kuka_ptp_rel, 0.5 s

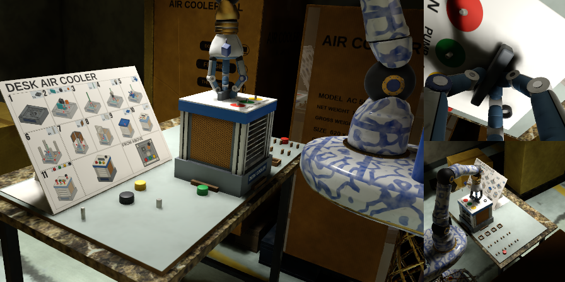R joints -16 14 4 107 0 63 22, 432 136 245, -6 -1 -100, 100 -2 -6, 7, tips 0 -20 146, 7 5 143, -5 5 146. Torso joints 540. Base. Camera -36 998 437, 48 -82 -32, -85 -52 6

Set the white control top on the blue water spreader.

PTP_REL {A1 -0.02, A2 0.06, A3 0.01, A4 -0.05, A5 -0.01, A6 -0.01, A7 0.03}
GRIP(13.9)
SET_thumb({thumb_x 0.0, thumb_y -19.3, thumb_z 7.7})
SET_index({index_x 14.5, index_y 9.5, index_z 8.9})
SET_middle({middle_x -14.3, middle_y 15.0, middle_z 9.5})
